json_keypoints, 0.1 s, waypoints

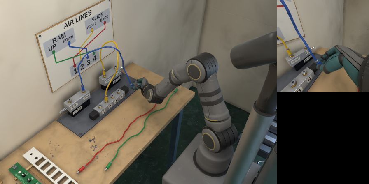R 564 -119 961, 80 15 -57, 24 -97 8, 8, tips 12 27 104, 17 48 106, 4 48 105. Base. Camera -116 695 1900, 46 -57 -68, -78 -62 0
{"arm": {"points": [467.6, -137.7, 1029.6, 560.8, -105.7, 959.7, 567.5, -132.9, 961.9], "thumb": [12.4, 27.2, 103.9], "index": [17.2, 47.8, 105.5], "middle": [3.8, 48.1, 105.3]}, "base": [0.0, 0.0, 0.000]}

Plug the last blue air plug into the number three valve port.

{"arm": {"points": [498.0, -76.5, 979.7, 612.4, -44.1, 960.5, 616.3, -63.7, 961.1], "thumb": [15.2, 46.0, 96.5], "index": [16.8, 35.7, 100.1], "middle": [4.1, 41.7, 102.2]}, "base": [0.3, -1.0, 0.000]}
